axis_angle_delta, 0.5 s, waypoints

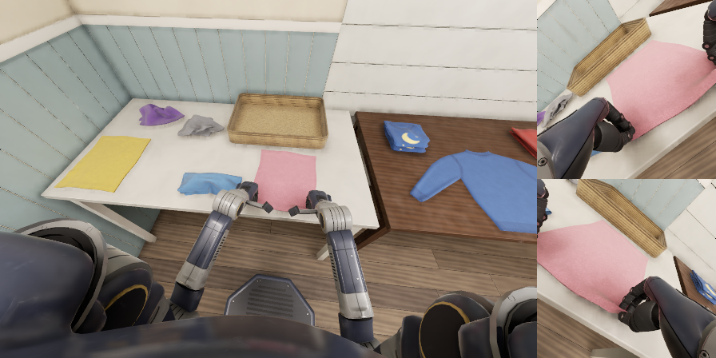R 428 -106 24, 5 4 -100, 100 5 5, 1, tips 15 40 125, 22 57 125, 4 56 125, -13 51 121, -28 53 109. L 431 115 25, 5 -4 -100, -100 8 -6, 0, tips 13 -45 123, 22 -50 126, 4 -55 125, -13 -47 122, -28 -49 110. Base. Head 8 55. Camera 104 10 662, 57 8 -82, 14 -99 0

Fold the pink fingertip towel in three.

right position: -1.7 0.0 0.7; gripper: 0.0; thumb: 0.1 1.6 -0.6; index: -0.1 -0.7 -0.2; middle: 0.1 -0.5 -0.2; ring: 0.0 0.0 0.0; little: 0.0 0.0 0.0
left position: -1.6 0.0 0.7; thumb: 0.3 -1.1 -0.4; index: -0.1 0.8 -0.4; middle: 0.0 0.4 -0.2; ring: 0.0 0.0 0.0; little: 0.0 0.0 0.0
base: 0.0 -0.1 0.0
head: 0.0 -0.1
